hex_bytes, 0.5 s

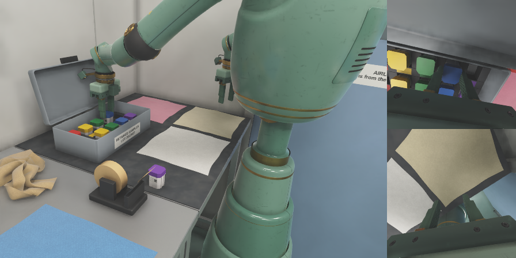R 158 325 1006, 0 100 0, 72 0 69, 49. L -288 389 918, 0 100 0, 37 0 93, 35. Base. Camera 455, 4 42 91, 100 -9 0

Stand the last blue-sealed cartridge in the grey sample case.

8008008008008008008E07FC807890800800800BC0800800800
